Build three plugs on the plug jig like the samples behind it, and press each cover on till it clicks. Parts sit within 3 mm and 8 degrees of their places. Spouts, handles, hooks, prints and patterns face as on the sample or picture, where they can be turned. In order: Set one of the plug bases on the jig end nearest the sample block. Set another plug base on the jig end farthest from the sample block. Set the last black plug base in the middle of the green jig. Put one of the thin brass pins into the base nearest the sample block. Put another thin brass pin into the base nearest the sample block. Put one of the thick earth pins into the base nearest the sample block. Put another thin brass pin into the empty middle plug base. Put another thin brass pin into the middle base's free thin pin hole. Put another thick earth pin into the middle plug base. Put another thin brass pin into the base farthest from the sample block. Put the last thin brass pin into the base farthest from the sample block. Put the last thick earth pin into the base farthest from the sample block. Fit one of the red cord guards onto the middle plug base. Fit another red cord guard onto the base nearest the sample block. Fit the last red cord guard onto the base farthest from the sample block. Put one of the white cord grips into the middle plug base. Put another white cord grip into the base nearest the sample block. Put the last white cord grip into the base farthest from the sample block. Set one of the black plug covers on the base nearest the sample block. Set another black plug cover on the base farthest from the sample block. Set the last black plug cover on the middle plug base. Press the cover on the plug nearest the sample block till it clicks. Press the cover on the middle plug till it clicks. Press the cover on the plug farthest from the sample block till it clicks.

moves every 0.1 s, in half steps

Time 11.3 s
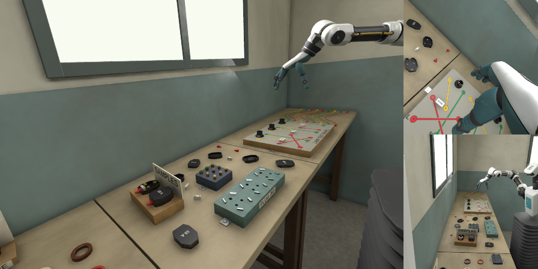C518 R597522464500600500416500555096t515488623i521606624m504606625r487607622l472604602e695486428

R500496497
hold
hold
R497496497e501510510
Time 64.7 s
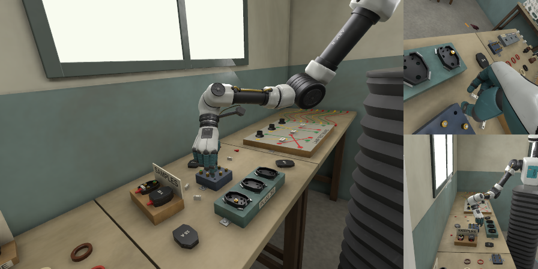C518 R503574391501600500476500403010t515529624i515564625m506543574r490540564l479539559e586521414

R465518582r500500502
R480530554501500501500
R491534523
R500524503
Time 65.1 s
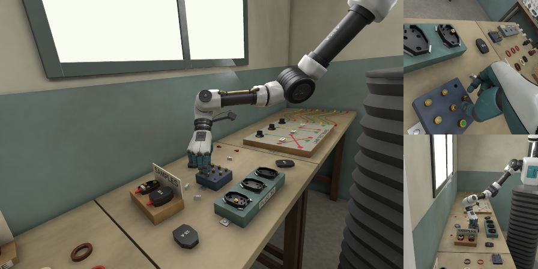C518 R499580401500600500476500403009t515529624i515564625m506543574r490540566l478539560e579516416

hold
hold
hold
hold
Rt500504500i500496500
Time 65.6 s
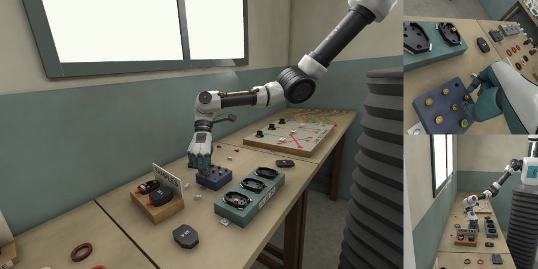C518 R499581401500600500476500403009t515529624i515564625m506543574r490540566l478539560e579516416

hold
Rt500504500i501496500
Rt500504500i501496500
Ri500496500
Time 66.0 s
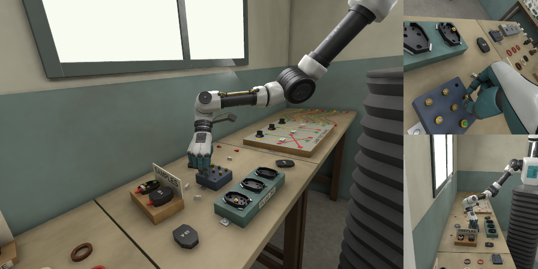C518 R499581401500600500476500403002t515534624i516559625m506543574r490540566l478539560e579516416

Rt500504500i500496500
Rt500501500i500499500
Rt500505498i501495498m500501499r500500499l500500499
Rt501510496i502490496m501500497r500500497l501500497
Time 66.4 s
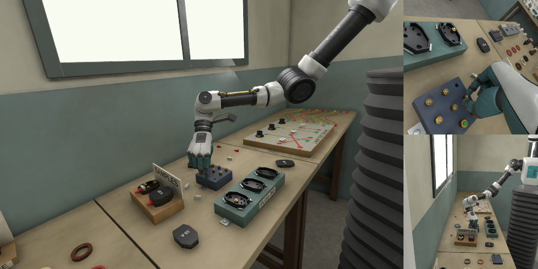C518 R499581401500600500476500403000t515535624i516557625m506544573r490540565l478539559e579516416

Rt501513496i502488496
R504484499t501512496i501489496m500500497r500500497l501501497
R504464499m500500497r500500497l501501497
R510448485i502489496m500500497
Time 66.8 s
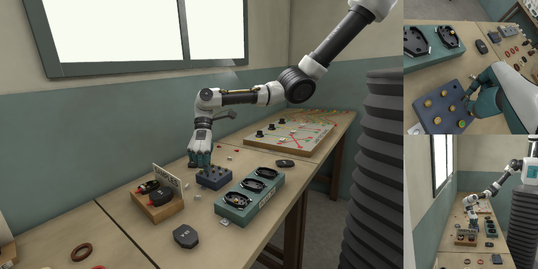C518 R499577400500600500476500403000t515536624i516557625m506544569r490540561l479540555e580516417

R524442459m500500497r500500497l500500498
R542450431
R553464414m500500497r500501497l500500498
R556476406
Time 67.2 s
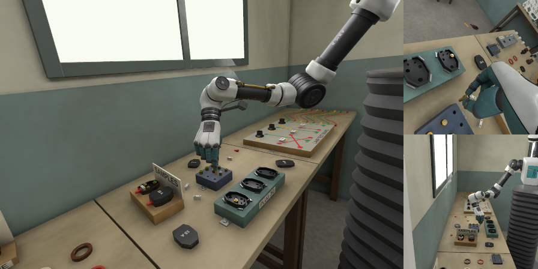C518 R508568387500600500476500403000t515536624i517557625m507544566r490540558l479540553e588521417

R557484404m500500497l500501498
R554492407
R554502410m500501498r500501499l500501499
R544514425
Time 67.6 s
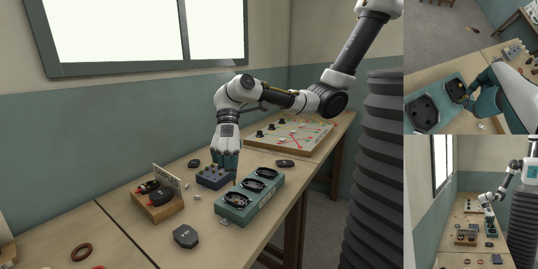C518 R518568368500600500476500403000t515536624i517557625m507544563r490541557l478541551e598529405

R529526452
R514526477r499502499l500501500
R504514493
hold
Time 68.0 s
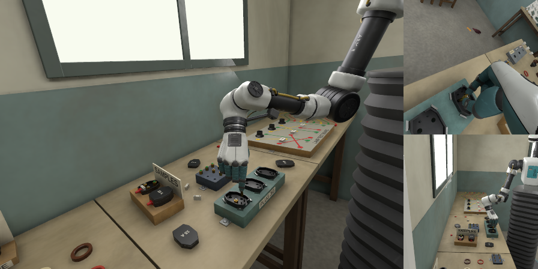C518 R521572364500600500476500403000t515536624i517557625m507545563r490543556l478542551e602531399

hold
hold
R503496497
hold
R501498499
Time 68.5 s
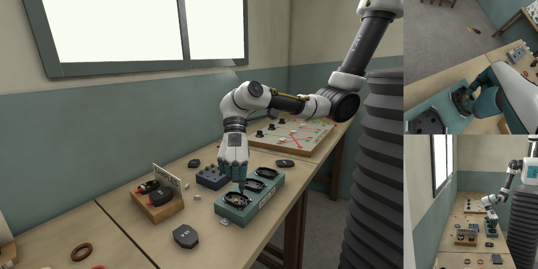C518 R521572364500600500476500403000t515536624i517557625m507545563r490543556l478542551e602531399

R499502499
R499506499
R501508499
R503510497
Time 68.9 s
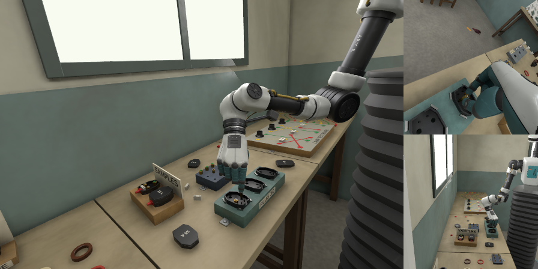C518 R521574364500600500476500403000t515536624i517557625m507545563r490543556l478542551e602531399

R503512497
R501512499
R501510501
R501506501
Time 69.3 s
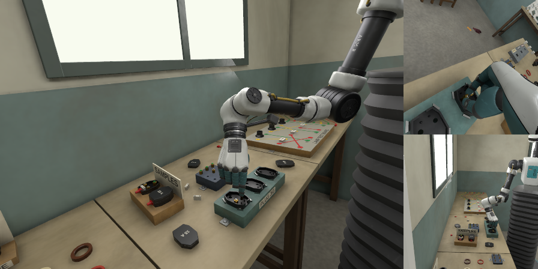C518 R521577364500600500476500403000t515536624i517557625m507545563r490543556l478542551e602531398

hold
hold
hold
R501498499t501505498i500494498
Rt500501500i500499500
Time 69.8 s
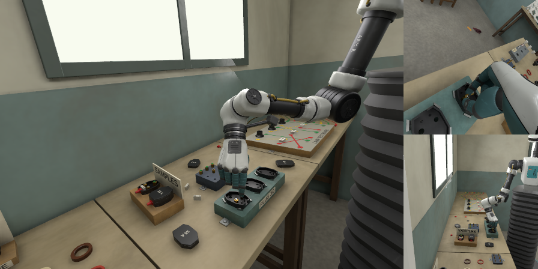C518 R521577364500600500476500403000t515536624i516557625m507545563r490543556l478542551e602531398

Rt500498500i500502500
R500494500t500496500i500504500
R494480508t500496500i500504500
R486468523i500504500m500500501r500499501l500500501
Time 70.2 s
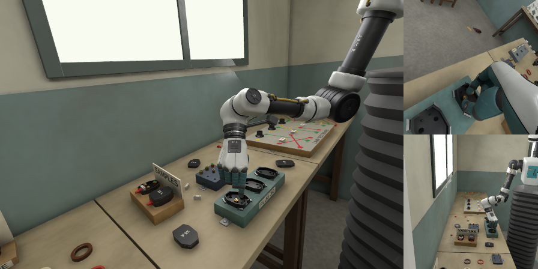C518 R521576365500600500476500403006t515532624i516561625m507545563r490543556l478542551e602531399

R468472551i499503500m500500504r500498504l501498503
R451482576t500499500m500499504r500499503l501497504
R440492593t500499500i499501500m500499507r500499506l500499504
R436496597l500499503
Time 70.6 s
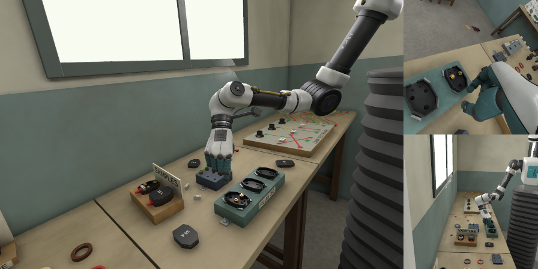C518 R512572379500600500476500403008t515530624i515564625m507543568r490541560l478539555e593526410

R437502596t500499500m500500505
R440504593r500500502l501500502
R444510589m499500502r500500502l501500502
R447518583m499500502r500500502
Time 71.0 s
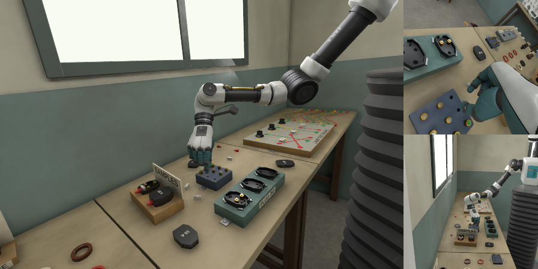C518 R499574398500600500476500403009t515530624i515564625m506543573r490541564l479539558e580516417

R464528558l500500502
R483536528
R499528507
hold
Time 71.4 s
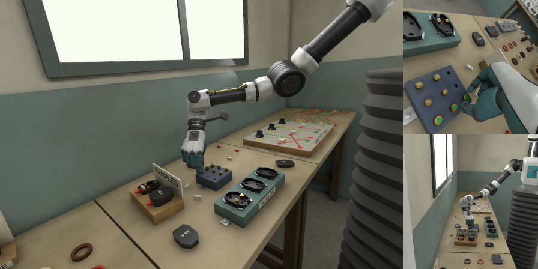C518 R493581406500600500476500403009t515530624i515564625m506543574r490541566l478539560e570509414

hold
hold
hold
hold
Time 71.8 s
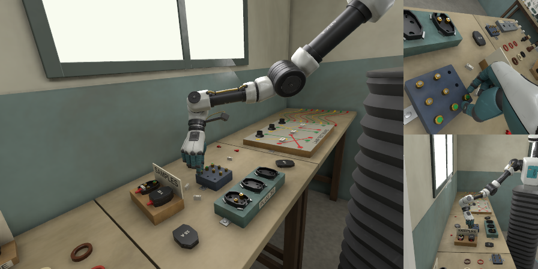C518 R493581406500600500476500403009t515530624i515564625m506543574r490541566l478539560e570509414

R503496497
R504496496
hold
hold
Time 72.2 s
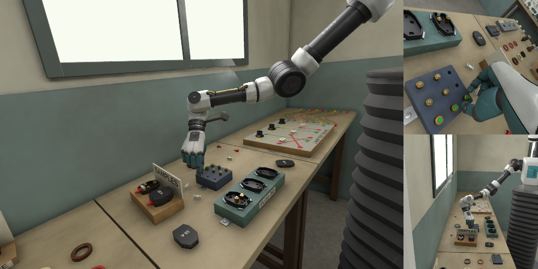C518 R494581406500600500476500403009t515530624i515564625m506543574r490541566l478539560e571510414

hold
hold
hold
hold
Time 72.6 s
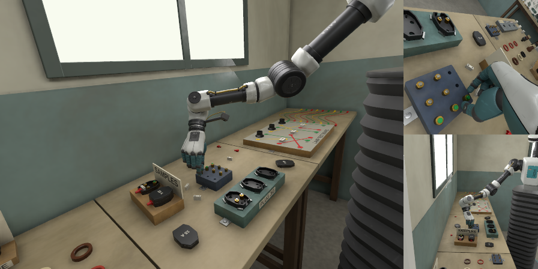C518 R493581406500600500476500403009t515530624i515564625m506543574r490541566l478539560e570510414

hold
hold
Rt500504500i500495500
hold
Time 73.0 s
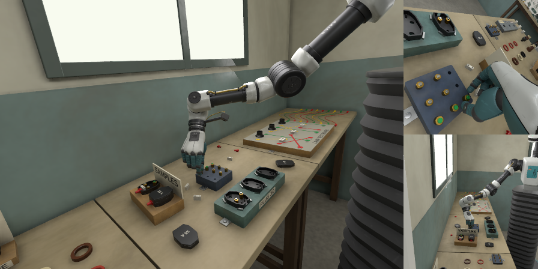C518 R493581406500600500476500403008t515530624i515563626m506543574r490541566l478539560e570510414

Ri500495500
Rt500503500i501495500
Rt500499500i501495500
Rt501500500i500498499
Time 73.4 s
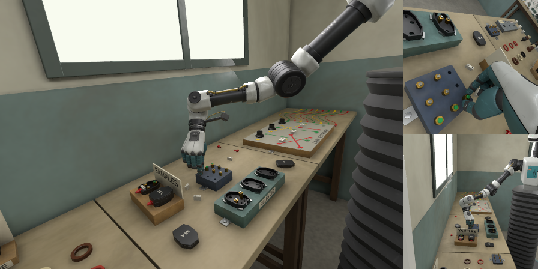C518 R493581406500600500476500403003t515533624i516558626m506543574r490541566l478539560e570510414

Rt501506499i501494498m500500499l501500499
Rt501512496i501491496m501500497r500500497l501500497
R503490500t501514496i502489496
R503470500m500500497r500500497l501500497
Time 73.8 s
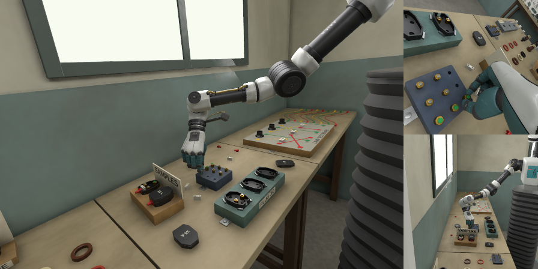C518 R493581406500600500476500403001t515534624i516557625m507543572r490541563l479539557e571510414

R506448494i502488496m500500497r500500497l501500497
R519436470m500500497
R532440444m500500497r500500497l500500498
R544456417
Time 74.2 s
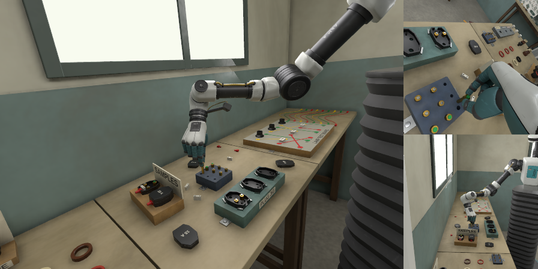C518 R496570401500600501476500403001t515534624i516557625m507544568r490540560l479539554e578514418

R549472404m500500497r500501497l500501498
R553484397
R552490399m500500497r500501498l500501498
R550498400
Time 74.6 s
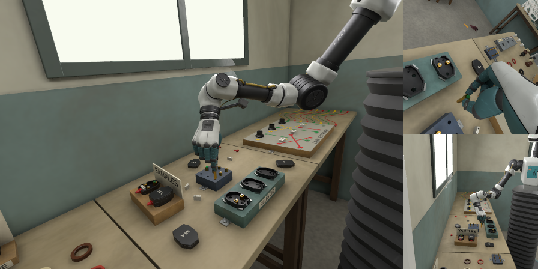C518 R506566381500600501476500403001t515534624i516557625m507544565r490541557l479540552e588523412

R546504410
R534512432m500501498r499501499l500501499
R524518456
R510514482
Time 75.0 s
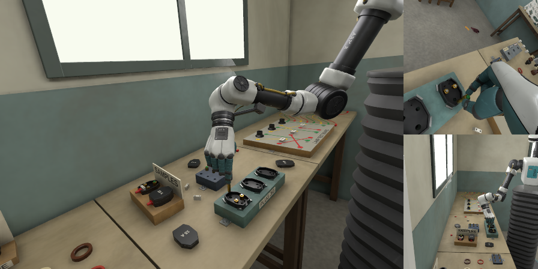C518 R514569367500600500476500403001t515534624i516557625m507545563r490542556l478541551e594528401

hold
R500498500
hold
hold
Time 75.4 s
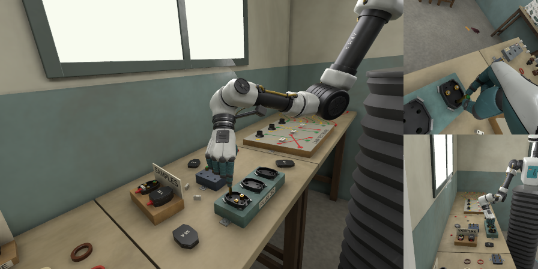C518 R514570367500600500476500403001t515534624i516557625m507545563r490542556l478542551e595528400

R501498496
R501502496
R501506496
R503508497
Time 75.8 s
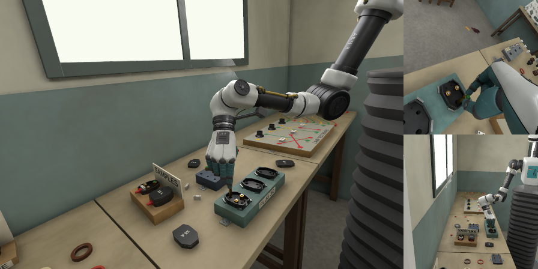C518 R514571366500600500476500403001t515534624i516557625m507545563r490542556l478542551e595529400

R503512497
R501520499
R501524499
R501520501
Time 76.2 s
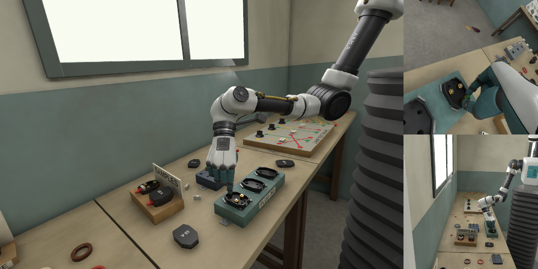C518 R514576366500600500476500403001t515534624i516557625m507545563r490542556l478542551e595529399

R501512501
hold
hold
hold
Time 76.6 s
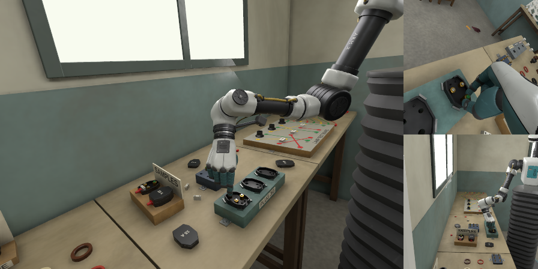C518 R514577367500600500476500403001t515534624i516557625m507545563r490542556l478542551e595529399

Rt501508498i502491497r500501500
R501498499t500502499i500497499r500501500
Rt500499500i500501500r500499500
R503494500t500497500i499504500r500499500
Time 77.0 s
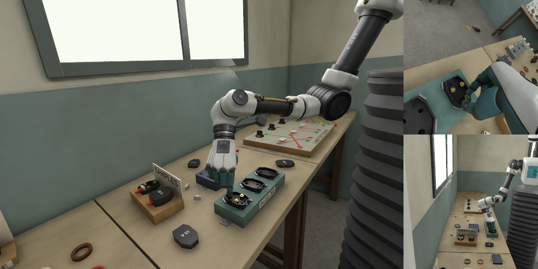C518 R514577367500600500476500403004t515533624i516558626m507545563r490542556l478542551e595529399

R501480507t500496500i499505500
R500468523
R497470554t500499500i499504500m500500502r500498502l500500503
R495482583i500502500m500499507r500499506l500499503
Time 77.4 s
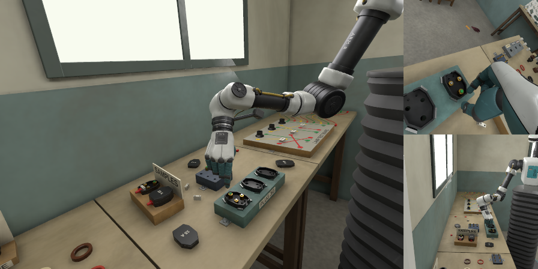C518 R513573374500600500476500403009t515530624i515563626m507545564r490541558l478541552e595528404

R492494603m500499505r500499506l501498506
R492504606m500498505l501499503
R492514600m500498504r500500502l500500503
R494522590r500500502l500500502
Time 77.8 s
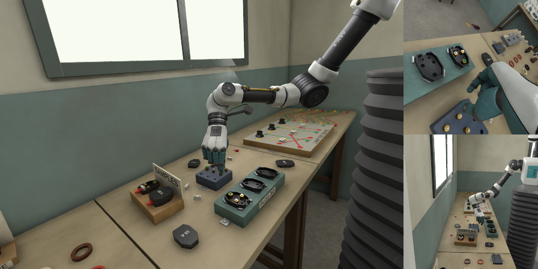C518 R511575395500600500476500403008t515530624i515564626m507542571r490540563l478540557e593522421

R497532559m500500502r500500502
R500536525m500501502r500500502l500500501
R501524501r500500502l501500501
hold
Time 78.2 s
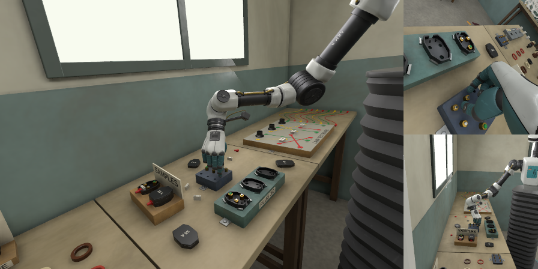C518 R511581401500600500476500403008t515530624i515564626m507542573r490540566l479540559e592520424

R501498499m499501501
Rt500499500l500499501
hold
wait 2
R500496497
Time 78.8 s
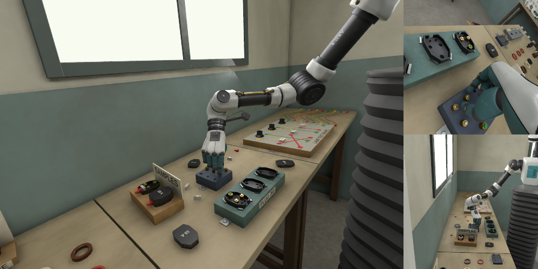C518 R511581401500600500476500403010t515529624i515564626m506543574r490540566l479539560e592520424

hold
hold
hold
Rt500504500i500494500
hold
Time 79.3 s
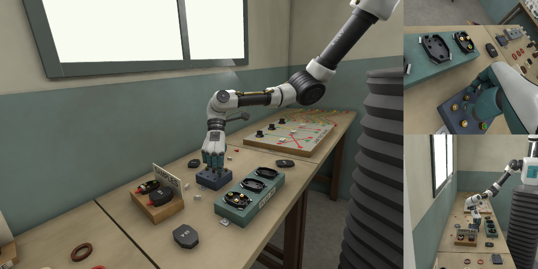C518 R511581401500600500476500403006t515531624i515561626m506543574r490540566l479539560e592520424

Rt500504500i500494499
Rt500504500i501493500
Rt500504500
Rt500501500i500498499
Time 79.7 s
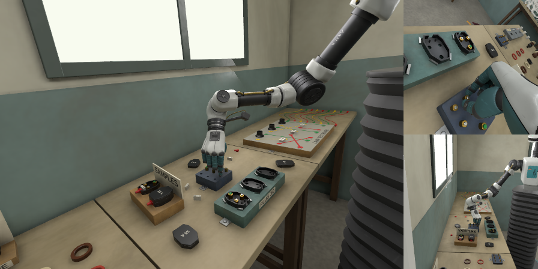C518 R511581401500600500476500403001t515533625i516556627m506543574r490540566l479539560e592520424

Rt501505498i501494497m500500499r500500499l500500499
R500498500t501510496i502490495m500500497r500500497l501500497
Rt501513495i502488495
Rt501512496i502489496m501500497r500500497l501501497
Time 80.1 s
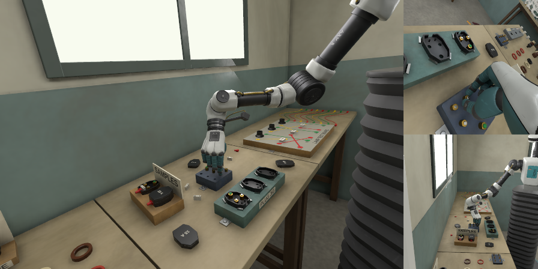C518 R510581401500600500476500403000t515534624i516555625m506544571r490540563l479539557e592520423

R503484497m501500497r500500497l501501497
R503462497m500500497r500500497
R513444485i502488496m500500497r500500497l500500498
R534440461
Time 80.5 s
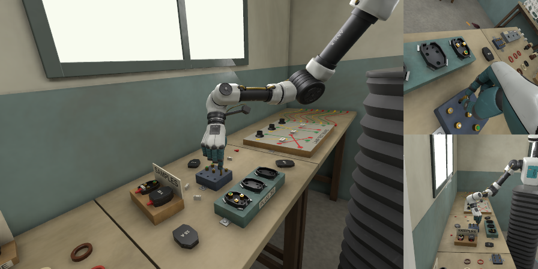C518 R512573399500600500476500403000t515535624i517555625m507544568r490540560l479540554e593519426

R554450435m500500497r500501497l500500498
R567464420
R571480413t502512497m500500497l500501498
R570494414
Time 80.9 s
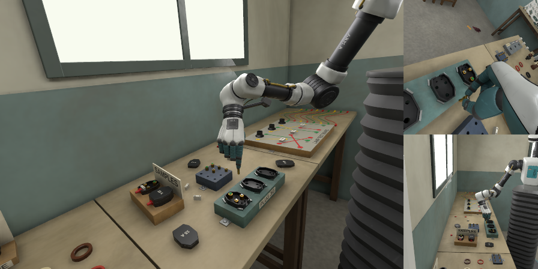C518 R525567383500600500476500403000t515535624i517555626m507544564r490541557l479540552e604524425

R557510430m500501498r500501499l500501499
R537526455
R517528478
R506516492r499501499l500501500
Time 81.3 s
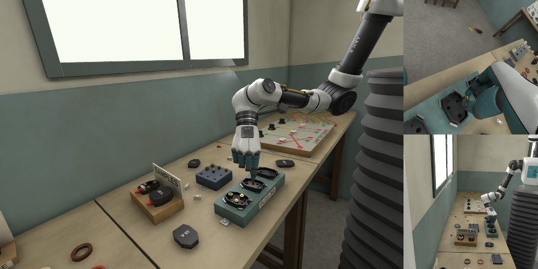C518 R532572375500600500476500403000t515535624i517555626m507545563r490542557l478541551e612529415

hold
hold
hold
R500500497
R500504497
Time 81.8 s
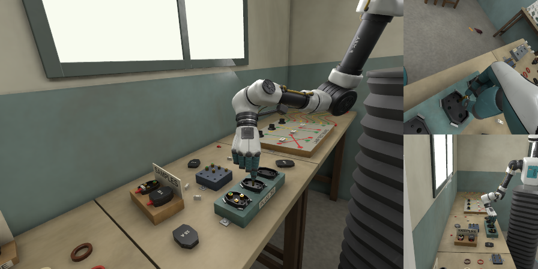C518 R532572375500600500476500403000t515535624i517555626m507545563r490542556l478542551e612530415

R500506497
R501508499
R501512499
R501514499
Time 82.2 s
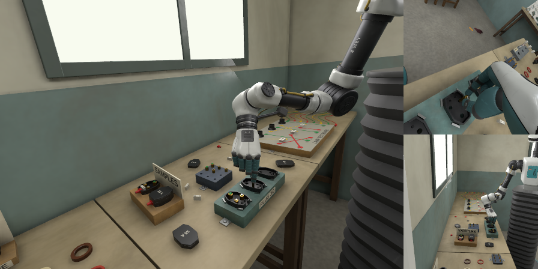C518 R532575375500600500476500403000t515535624i517555626m507545563r490542556l478542551e612530414

R501512499
R499508499
hold
hold
